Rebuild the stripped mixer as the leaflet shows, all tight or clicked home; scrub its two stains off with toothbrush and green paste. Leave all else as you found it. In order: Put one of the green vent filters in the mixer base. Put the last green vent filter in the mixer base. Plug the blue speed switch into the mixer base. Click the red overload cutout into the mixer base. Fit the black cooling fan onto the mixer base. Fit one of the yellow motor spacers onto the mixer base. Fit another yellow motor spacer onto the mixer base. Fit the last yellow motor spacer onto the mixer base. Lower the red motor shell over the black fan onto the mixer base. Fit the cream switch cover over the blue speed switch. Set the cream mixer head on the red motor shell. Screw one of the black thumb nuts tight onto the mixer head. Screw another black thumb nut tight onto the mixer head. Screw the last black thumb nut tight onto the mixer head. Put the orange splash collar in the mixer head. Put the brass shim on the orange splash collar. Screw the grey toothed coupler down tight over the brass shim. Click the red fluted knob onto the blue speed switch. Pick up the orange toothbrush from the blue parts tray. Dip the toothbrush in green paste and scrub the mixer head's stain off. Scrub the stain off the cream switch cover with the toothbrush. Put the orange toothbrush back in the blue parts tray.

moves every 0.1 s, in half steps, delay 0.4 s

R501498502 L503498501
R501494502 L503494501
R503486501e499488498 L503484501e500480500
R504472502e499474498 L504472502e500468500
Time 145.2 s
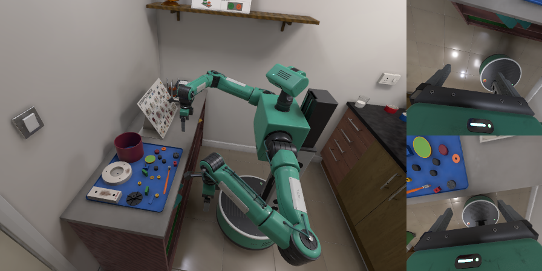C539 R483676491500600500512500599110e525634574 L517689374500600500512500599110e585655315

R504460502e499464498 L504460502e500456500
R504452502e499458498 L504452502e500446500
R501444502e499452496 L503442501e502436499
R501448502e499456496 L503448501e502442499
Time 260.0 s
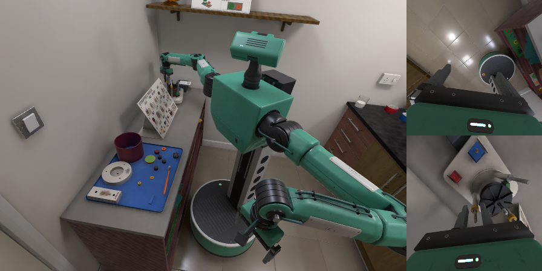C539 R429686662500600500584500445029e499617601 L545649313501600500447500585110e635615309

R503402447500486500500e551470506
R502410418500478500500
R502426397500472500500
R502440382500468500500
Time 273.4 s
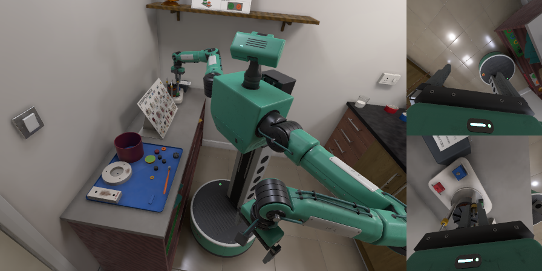C539 R454684661500600500594500465016e524607603 L545649313501600500447500585110e635615309

R500500500
hold
hold
hold
hold
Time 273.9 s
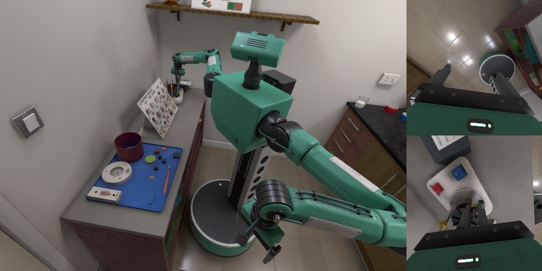C539 R454686661500600501594500465016e523608603 L545649313500600500447500585110e635615309

hold
hold
hold
R502498499500500500511
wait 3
R500492500
R502468499
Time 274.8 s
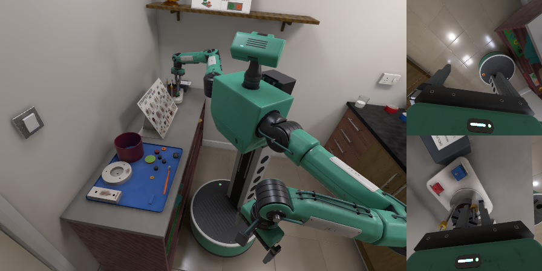C539 R454686661500600500594500465027e523608603 L545649313501600500447500585110e635615309

R502442496
R499426488
R493420473500496500500
R486424444500488500500e529462492
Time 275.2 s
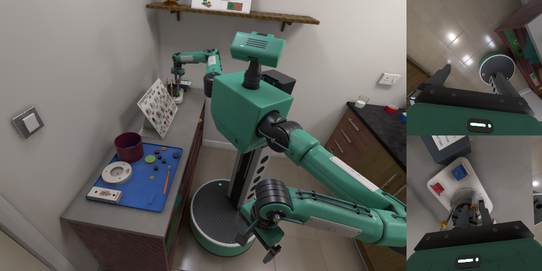C539 R454685662500600500594500465027e523607603 L545649313501600500447500585110e635615309

R481434426500484500500e530464491
R488462450e518480495
R498488482
R500500500
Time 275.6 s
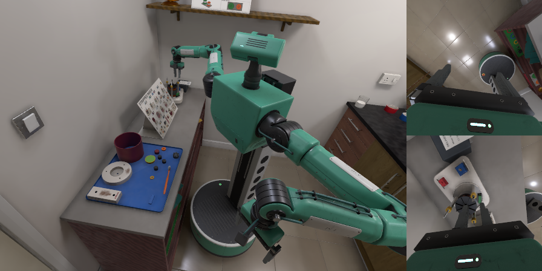C539 R453669657500600500594500467027e526600602 L545649313501600500447500585110e635615309

hold
hold
hold
Re496488498
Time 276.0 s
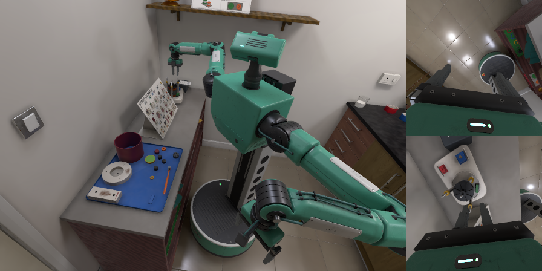C539 R450662648500600501596500472027e530595601 L545649313500600500447500585110e635615309

Re490464492
Re483450490
R502498499e479448488
Re478450486
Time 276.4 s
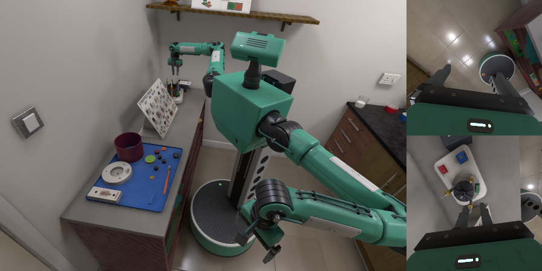C539 R450663649500600500596500472027e530595601 L545649313500600500447500585110e635615309

Re475452485
Re473454485
R502500499e470456484
Re469458483
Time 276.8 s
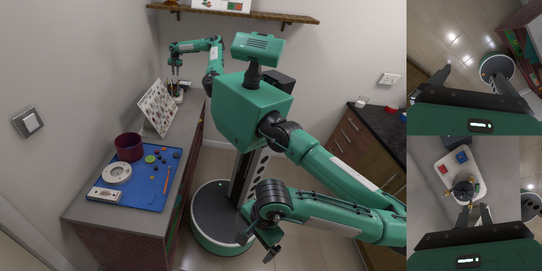C539 R450663649500600500596500472027e526586599 L545649313501600500447500585110e635615309

hold
Re491488494
hold
hold
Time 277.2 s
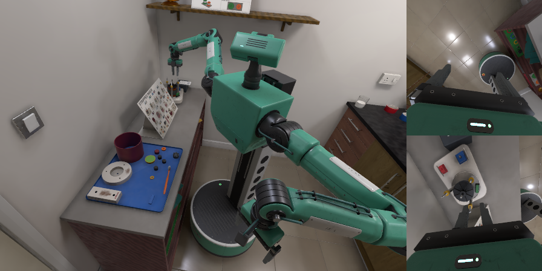C539 R450663649500600501596500472027e521576596 L545649313500600500447500585110e635615309

hold
R485478454500490500500
R471460406500480500500
R467456385500476500500
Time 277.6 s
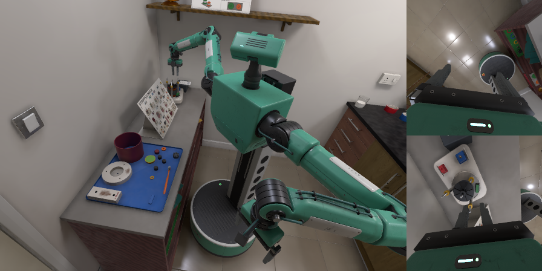C539 R450663649500600501596500472027e518572594 L545649313501600500447500585110e635615309

R467462382500476500500
R467468382500476500500
R467474382497478499500
R466476383497478499500
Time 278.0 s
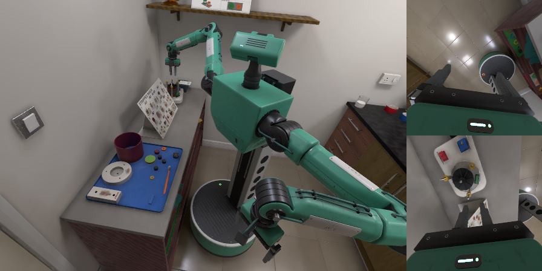C539 R446658636500600501598500482027e519567592 L545649313501600500447500585110e635615309

R466478380498476501500
R466482380498476501500
R466484380500476500500
R466488380500476500500
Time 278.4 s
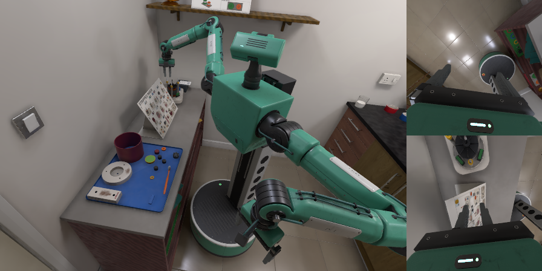C539 R438651610500600501600500499027e520558587 L545649313501600500447500585110e635615309

R464490381498476501500
R464492381497476499500
R466494380497476499500
R467498382498476501500
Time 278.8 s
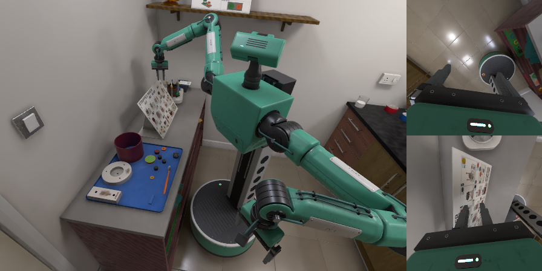C539 R430647584500600501599500517027e516553583 L545649313501600500447500585110e635615309

R467500382498476501500e432508489
R466502383498476501500e424512485
R464504381498476501500e415518483
R464506381498476501500e410524479
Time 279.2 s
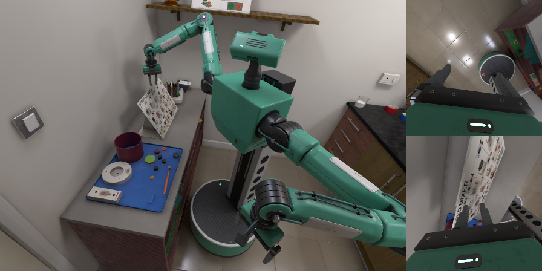C539 R422646558500600501594500534027e506553582 L545649313501600500447500585110e635615309

R466510383498476501500e406524470
R466514383498476501500e403522458
R466516383498476501500e404514442
R464520381497476499500e406504427
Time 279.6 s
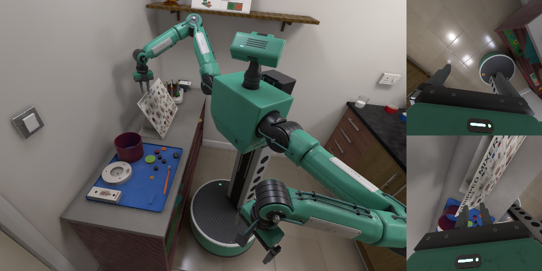C539 R414647532500600501586500551027e489555578 L545649313501600500447500585110e635616309

R466526383497476499500e411498413
R465530386498476501500
R466536387498478501500
R467544389498478501500
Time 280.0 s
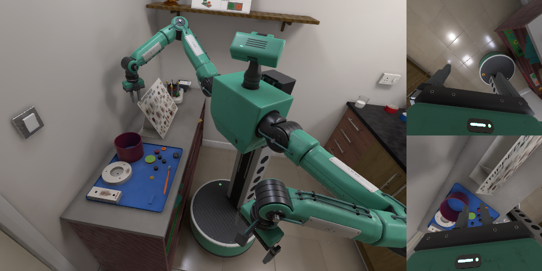C539 R407650506500600501576500565027e469559569 L545649313501600500447500585110e635616309

R468554391498478501500e426532400
R469564398498480501500e429550411
R471576408497482499500
R476590427496484501500
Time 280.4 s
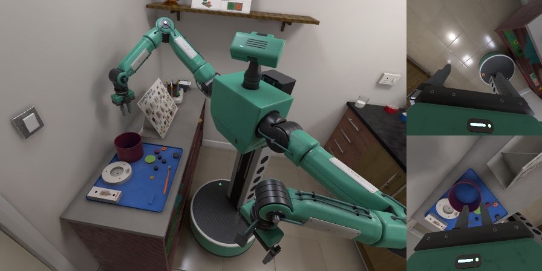C539 R399657481500600501563499577027e451558548 L545649313501600500447500585110e635616309

R483596444497488502500
R489586466498492501500
R494566487
R497536499
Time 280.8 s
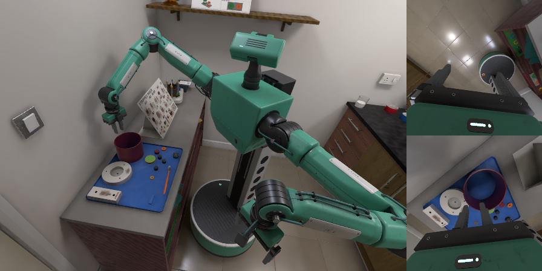C539 R393672459501600501551499586027e436567528 L545649313501600500447500585110e635616309

hold
hold
R501498502
hold
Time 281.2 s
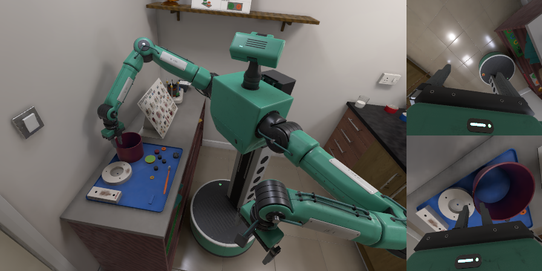C539 R390689453500600500547500588027e429576516 L545649313501600500447500585110e635617309

hold
R501500504
R499500506
hold
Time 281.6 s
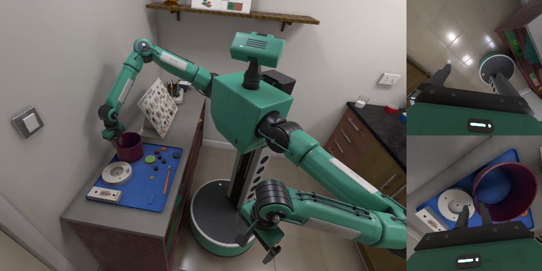C539 R390690452500600500547500588027e429577515 L545649313500600500447500585110e635617309

hold
hold
R498520504498500501495
R493542505499502503500
R495546503
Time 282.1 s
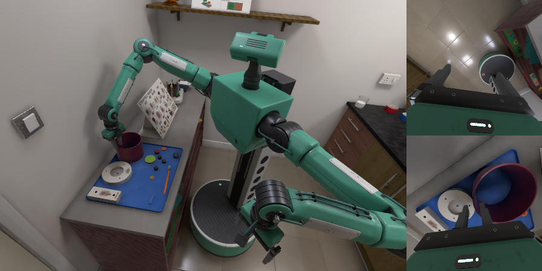C539 R390690453500600500547500588027e429577515 L545649313500600500447500585110e635617309

R499532503
R502516503
hold
R501498502
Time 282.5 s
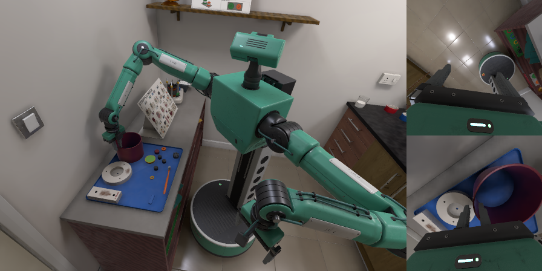C539 R389696453499600500548501588022e427580514 L545649313500600500447500585110e635617309

hold
R501500502499500498478
hold
hold
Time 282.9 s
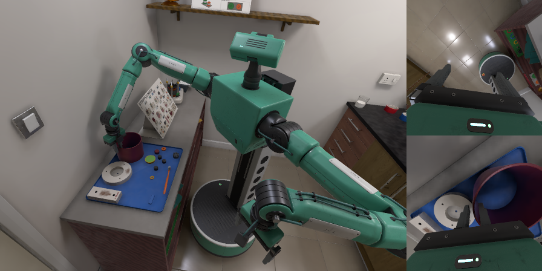C539 R389699453499600500548501588022e426582513 L545649313500600500447500585110e635617309

hold
hold
hold
R501494502
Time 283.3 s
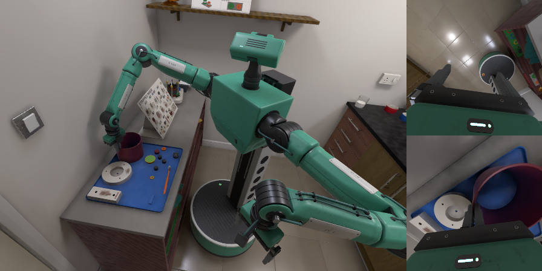C539 R389699453499600499548501588004e426582513 L545649313500600500447500585110e635617309

R499468503
R499434503
R501402502501500502500
R503382501
R501372502
R499372503e524470542
R499372503e520478540
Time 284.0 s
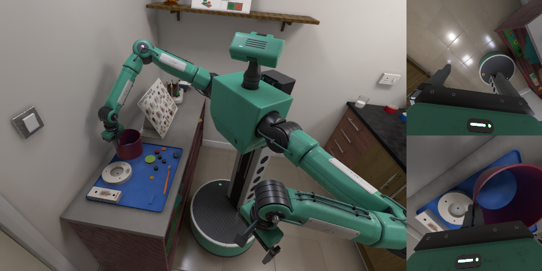C539 R389690453499600499548501588004e428579515 L545649313501600500447500585110e635617309

R499374503e523470526
R501386504
R502402511
R508418536500504500500
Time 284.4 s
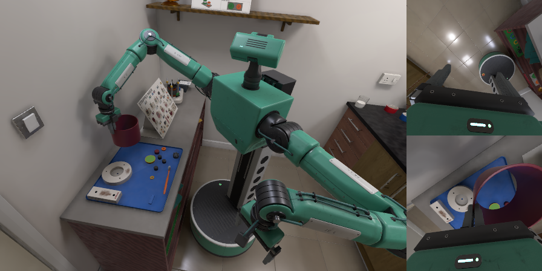C539 R389663453499600499548501588004e434568523 L545649313500600500447500585110e635617309

R512430567500506500500
R518444597502510499500
R519454616502512499500
R522464623502512499500
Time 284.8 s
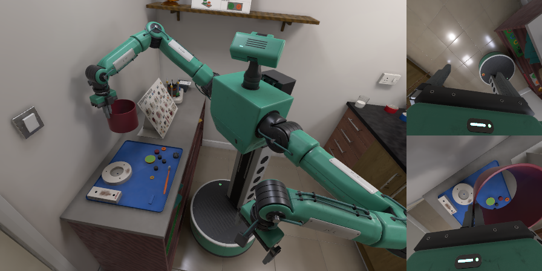C539 R389640455499600499548502588004e440561529 L545649313501600500447500585110e635617309

R523472625502512499500e553520595
R522478628503512501500
R524480627503512501500
R524484629502514499500
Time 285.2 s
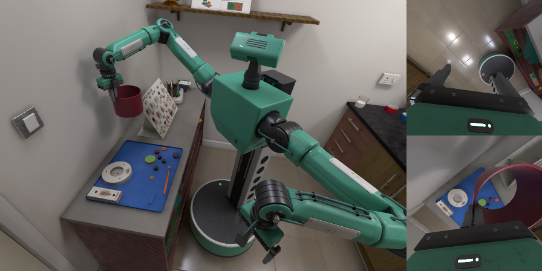C539 R393628476499600499555502584004e449560547 L545649313500600500447500585110e635617309

R523486625502514499500
R519490606502512499500
R516494584502510499500
R514496573504508499500
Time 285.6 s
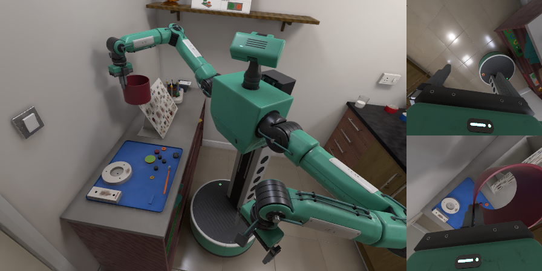C539 R398624503498600499562502579004e461568569 L545649313500600500447500585110e635616309

R514496573504508499500e534524528
R518496580502508499500e562464523
R521494587502508499500e580428518
R523492596502510499500e577438513
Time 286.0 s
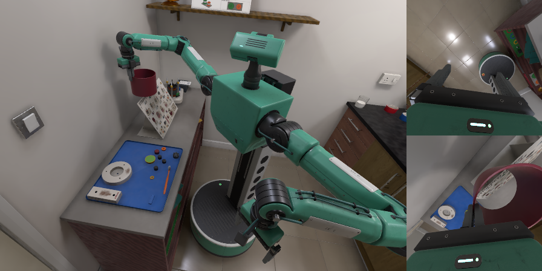C539 R402623524499600498568502573004e469586585 L545649313500600500447500585110e635616309

R524494609502512499500e573462515
R523498622502512499500e569478516
R524500627502512499500e564480512
R526500626503514498500
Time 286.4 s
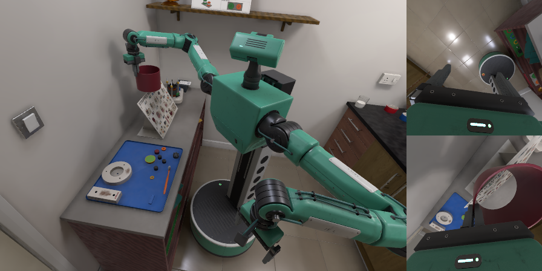C539 R405623542499600499572501570004e482583590 L545649313501600500447500585110e635616309

R525500624503514498500
R525502624502512499500
R523504625503512501500
R524506627504514499500
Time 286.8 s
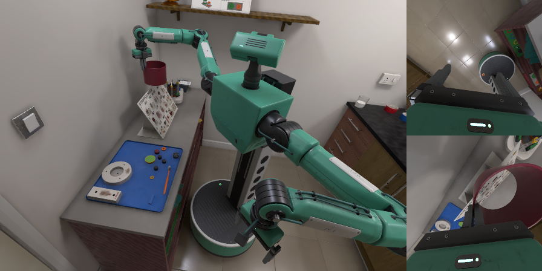C539 R410623568499600499578502563004e498577594 L545649313500600500447500585110e635616309

R523508625503514498500
R523510622502512499500
R523512622502512499500
R523516625502512499500
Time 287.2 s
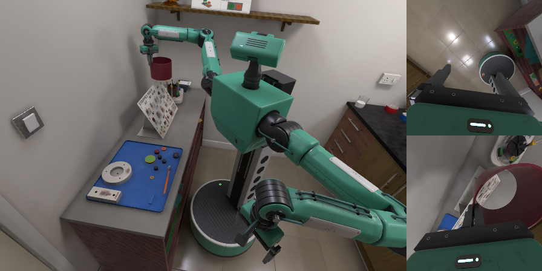C539 R415625595499600500584501555004e508576595 L545649313500600500447500585110e635616309

R523522622502512499500
R520528610502512499500
R516532591503510498500
R511540563503506498500
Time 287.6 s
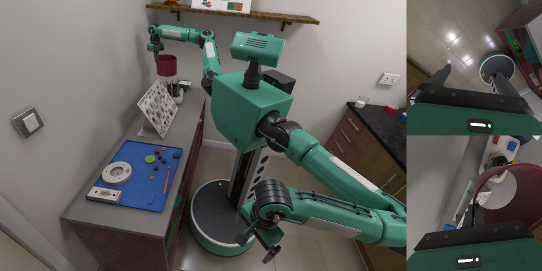C539 R420628623499600500589501546004e510578596 L545649313501600500447500585110e635615309

R506550530
R501558509502502499500
R502560499
R503548498
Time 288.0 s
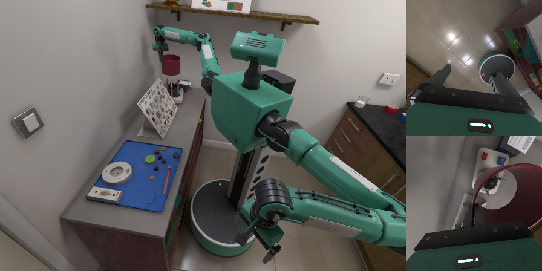C539 R424635645499600500592501540004e505583597 L545649313501600500447500585110e635616309

R502520499
R502500499
hold
hold
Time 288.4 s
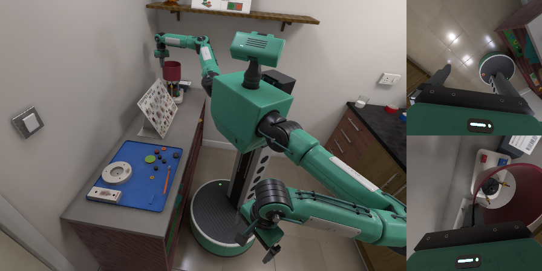C539 R424649647499600500592500538003e504587599 L545649313501600500447500585110e635615309

hold
hold
R505494497
hold
hold
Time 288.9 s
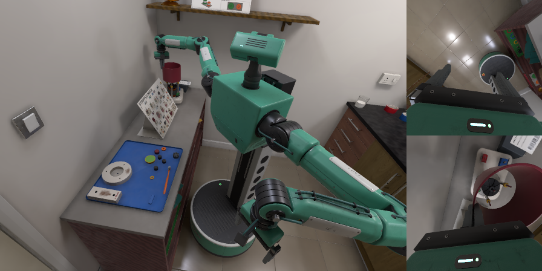C539 R424650647500600501592500538003e504588599 L545649313501600500447500585110e635615309

R504496499
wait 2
R503500498501500497500
R504508495502500496500
R504534495e501516504
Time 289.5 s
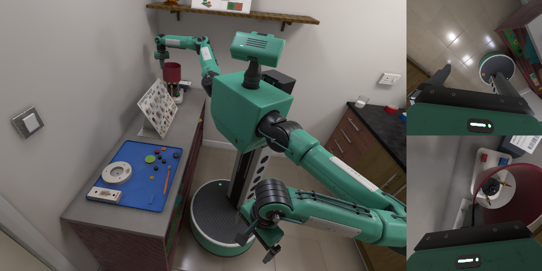C539 R424650647500600501592500538003e504588599 L545649313501600500447500585110e635615309

R504566499
R504584502
R504586502
R503584501
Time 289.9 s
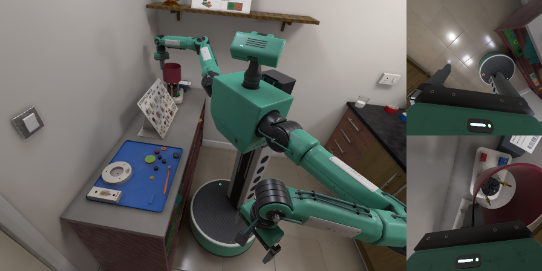C539 R425652647501600501592499538003e504588599 L545649313501600500447500585110e635615309

R503582498
R504562499
R504536499
R504514499
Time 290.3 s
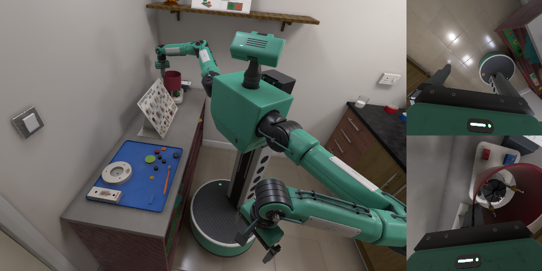C539 R425671647501600501592499539003e503594600 L545649313501600500447500585110e635616309

hold
hold
hold
R503500501
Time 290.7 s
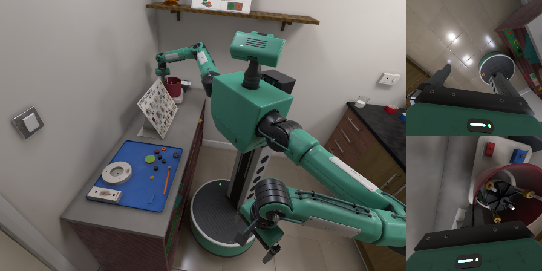C539 R425683647501600501592499539003e500598600 L545649313501600500447500585110e635616309

R503504501
R503506501499502498500
R503508501
R501508502500500500500
R502506499
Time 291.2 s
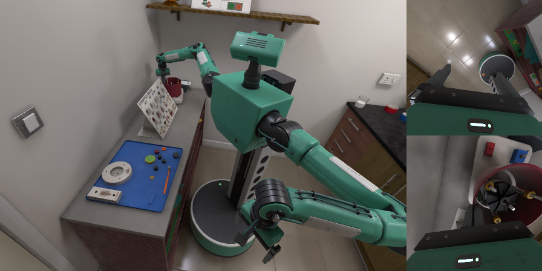C539 R425684647501600501592499539003e500599600 L545649313501600500447500585110e635615309

R504504499500500500500
R504504499
R503504501
R502504499
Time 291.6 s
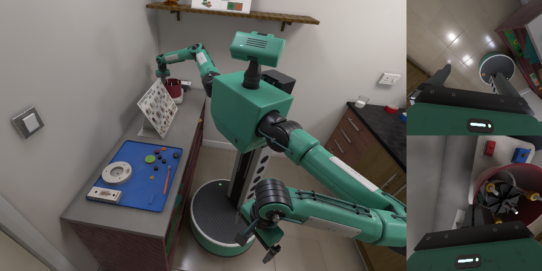C539 R424686647501600501593499538003e498600600 L545649313501600500447500585110e635615309

R503504501
R503506501
R503508501
hold
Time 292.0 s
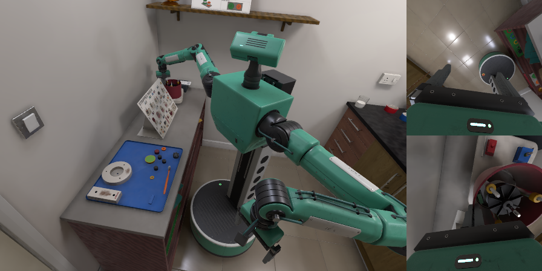C539 R425688647501600500593499538003e498601600 L545649313501600500447500585110e635615309

hold
R503496501
R504486499e508498502
R504484499
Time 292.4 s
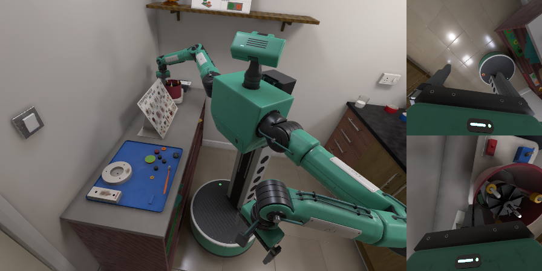C539 R425689647500600501593500538003e498601600 L545649313500600500447500585110e635615309

R504488499
hold
hold
hold
hold
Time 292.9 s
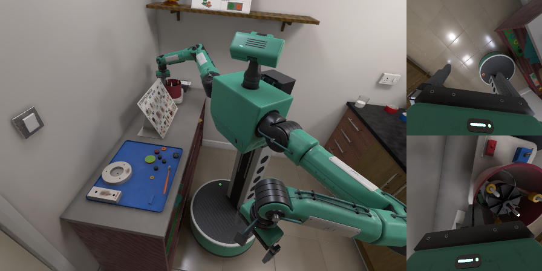C539 R425687647501600500593499538003e499601600 L545649313501600500447500585110e635615309

R502498499
R500500500
R502504499
R503506501
R504502499
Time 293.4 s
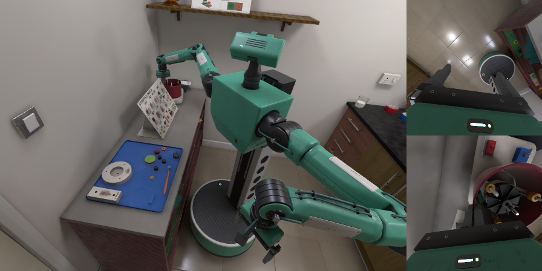C539 R425687647501600501593499538003e499601600 L545649313501600500447500585110e635615309

hold
R506498501
R504498502
R501498502502502499500
